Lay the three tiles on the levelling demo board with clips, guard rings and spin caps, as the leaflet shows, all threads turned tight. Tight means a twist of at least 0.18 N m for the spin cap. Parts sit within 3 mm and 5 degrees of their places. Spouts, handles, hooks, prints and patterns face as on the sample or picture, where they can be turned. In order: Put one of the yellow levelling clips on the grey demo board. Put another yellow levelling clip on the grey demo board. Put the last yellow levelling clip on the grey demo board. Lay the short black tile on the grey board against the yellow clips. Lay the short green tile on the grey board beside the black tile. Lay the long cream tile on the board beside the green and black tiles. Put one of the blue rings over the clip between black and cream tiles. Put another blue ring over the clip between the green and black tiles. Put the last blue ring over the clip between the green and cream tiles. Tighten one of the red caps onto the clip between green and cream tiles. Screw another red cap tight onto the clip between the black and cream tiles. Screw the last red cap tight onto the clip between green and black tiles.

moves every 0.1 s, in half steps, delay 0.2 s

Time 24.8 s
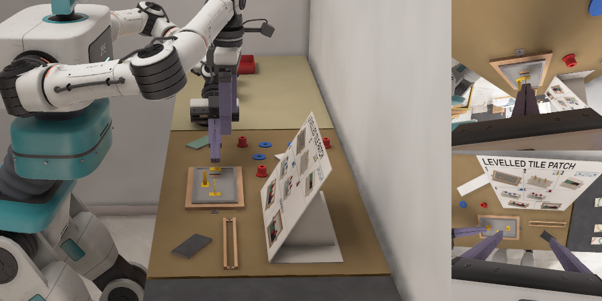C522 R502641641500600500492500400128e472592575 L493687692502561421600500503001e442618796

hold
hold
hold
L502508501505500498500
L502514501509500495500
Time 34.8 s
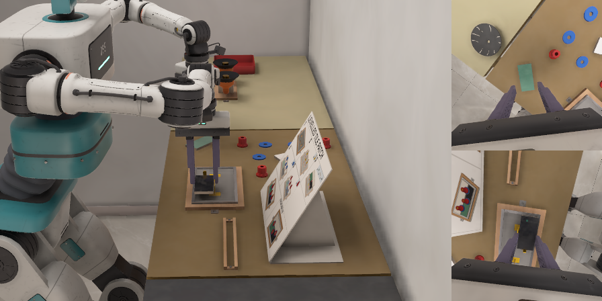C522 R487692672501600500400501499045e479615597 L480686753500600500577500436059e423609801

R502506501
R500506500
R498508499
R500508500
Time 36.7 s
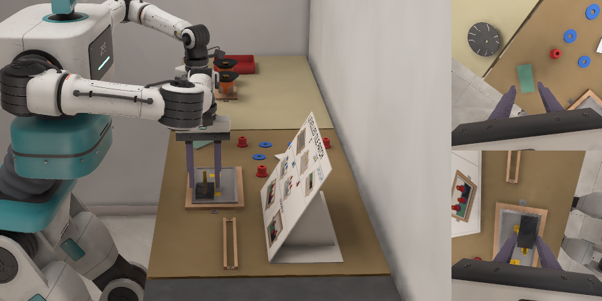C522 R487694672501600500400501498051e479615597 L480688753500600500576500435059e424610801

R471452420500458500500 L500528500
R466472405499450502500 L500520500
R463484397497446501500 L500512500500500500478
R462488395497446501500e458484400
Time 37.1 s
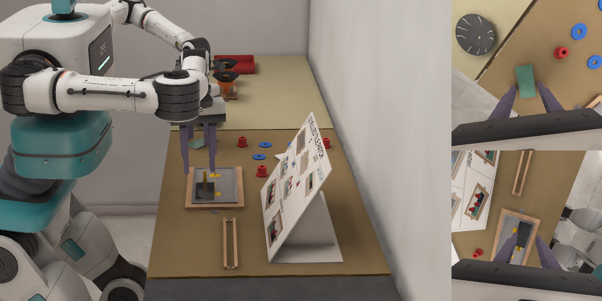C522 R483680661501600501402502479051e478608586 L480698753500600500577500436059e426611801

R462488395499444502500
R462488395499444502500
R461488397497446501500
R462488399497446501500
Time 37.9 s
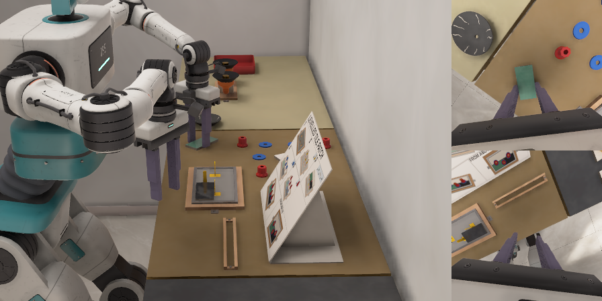C522 R467674617501600501447501415051e450605544 L480700753500600500577500436045e426611801

R495514490
hold
R500502500
hold
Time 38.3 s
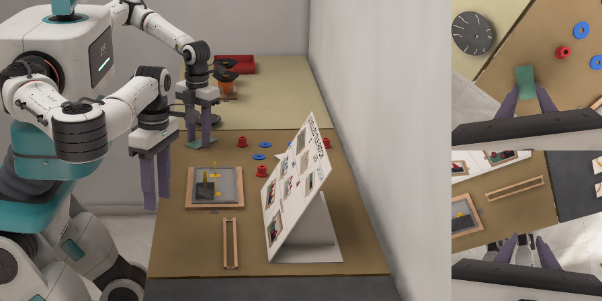C522 R464675610500600500459500409051e442607538 L480700753500600500577500436045e426611801

hold
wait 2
L500488500
L501474496
L504464474500492500500
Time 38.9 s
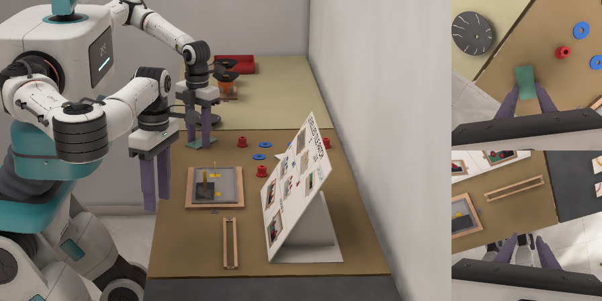C522 R464675610500600500459500409051e443607538 L480700753500600500577500436045e426611801

L505464444500482500500
R501502498500498500500 L508470413500472500500e578496483
L512476393500464500500e601500467
R500500500 L514478383500462500500e615502453
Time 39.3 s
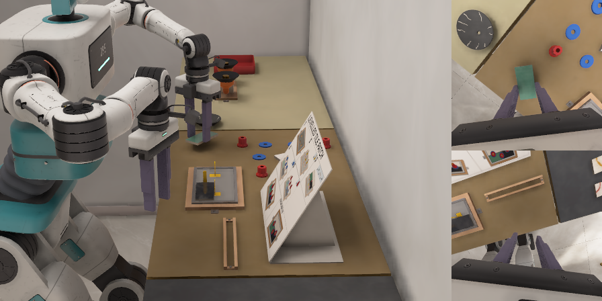C522 R464675610500600500459500409051e443607538 L480693747500600500581500441045e430611800

L511482380498460499500e613504441
L513480380498460499500e613500426
Re499496502 L513480380498460499500e604504416
L511480388500462500500e592502414
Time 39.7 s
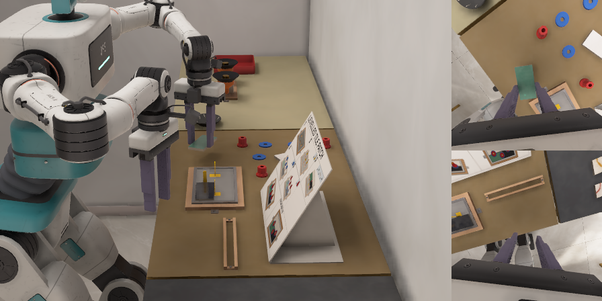C522 R464675610500600500460500408051e443607538 L483688722500600501594500466045e454611790

L509482396498466499500e575496418
L508490419498474499500
L507496445498482499500
L503502471498490499500
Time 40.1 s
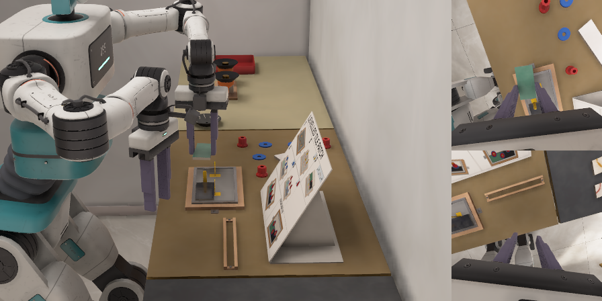C522 R464676610500600500460500408051e443606538 L485684697500600501600500493045e475611771

L501508492
L500506500
hold
hold
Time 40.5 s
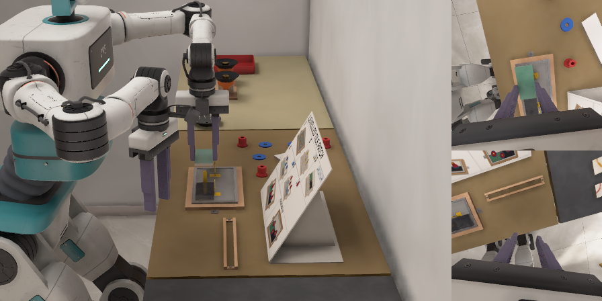C522 R464675610500600500460500408051e443606538 L486684690500600500600500502045e479612764

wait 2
L500508500
L500518500
L501528498
L501532496
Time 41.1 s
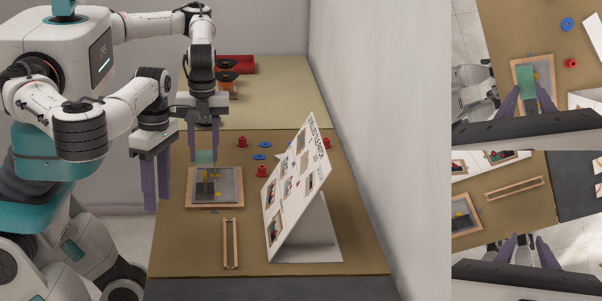C522 R464675610500600500460500408051e443606538 L486686690500600500600500502045e479613764

L504530495
L504524495
L503516499
L500510500
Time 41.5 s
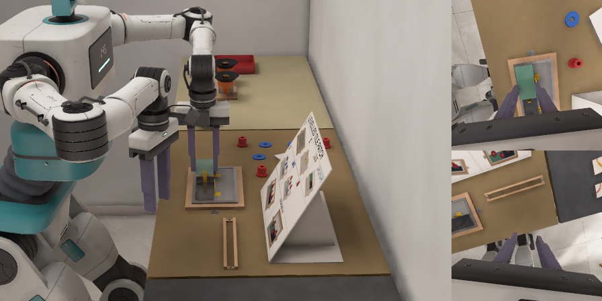C522 R464675610500600500460500408051e443607538 L486692689500600500600500502045e479616763

L500508500
L501508498
L500508500
L500508500
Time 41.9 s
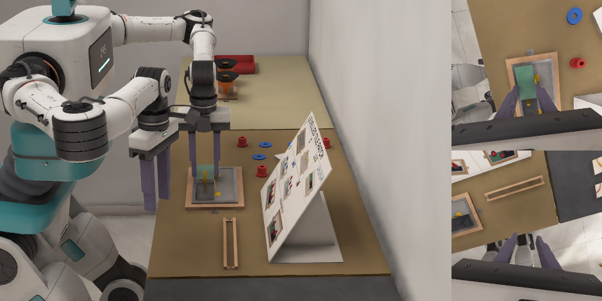C522 R464675610500600500460500408051e443606538 L487695689500600500600500502045e479618763

hold
hold
hold
L500500500500500500510
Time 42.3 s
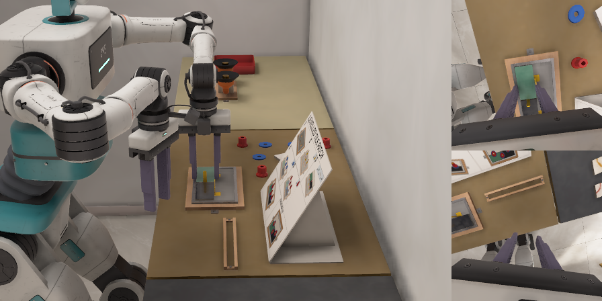C522 R464675610500600500460500408051e443606538 L487697689500600500600500502045e479618763

L500500500500500500506
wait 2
L500494500
L499484502
L501464503
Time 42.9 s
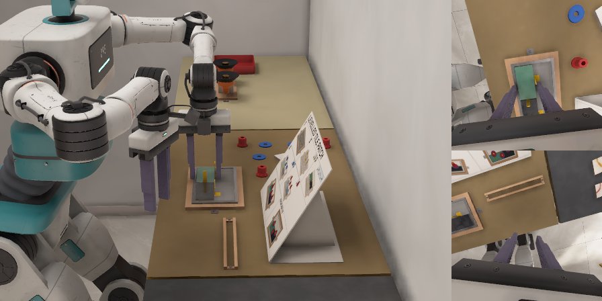C522 R464675610500600500460500408051e443607538 L487697689500600500600500502055e479618763

L507440503500498500500
L534436511500492500509
L571456526500484500500
L598480536500478500500
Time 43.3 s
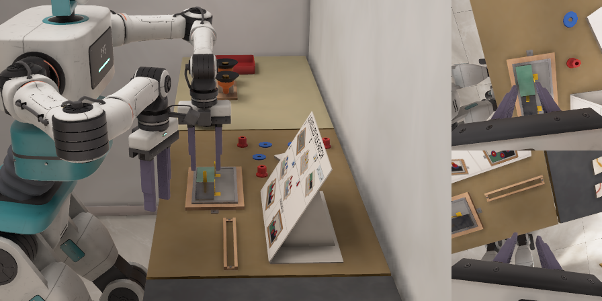C522 R464675610500600500460500408051e443607538 L488689689500600500600500502051e479615764

L607496540500478500500e500488500
L611504541500476500500
L612506542500476500500
L612506542501476498500
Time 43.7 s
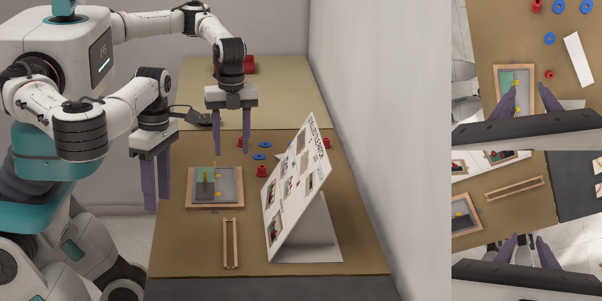C522 R464675610500600500460500408051e443606538 L507683696500600500599500517060e478611765

L611506539501476498500
L608506538501478498500
L601508538501480498500
L579518529501484496500
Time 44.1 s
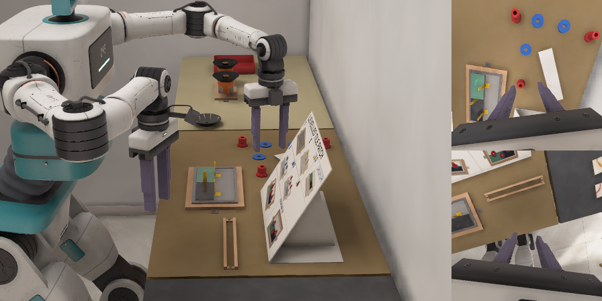C522 R464675610500600500460500408051e443606538 L531684705499600500594501534060e481612761

L545532516501490496500
L521534506
L508524501
L503512499
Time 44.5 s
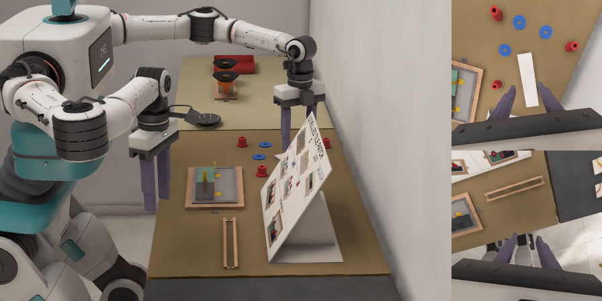C522 R464675610500600500460500408051e443606538 L547686711499600500589501545060e485614752

hold
hold
L500500500500498500500
hold
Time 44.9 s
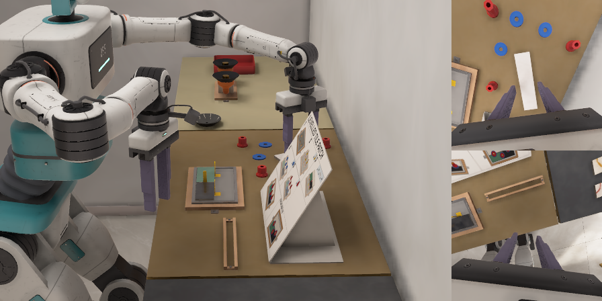C522 R464675610500600500460500408051e443606538 L549691711500600500589500546060e485615751

hold
L500508500
L499516502
L499526502
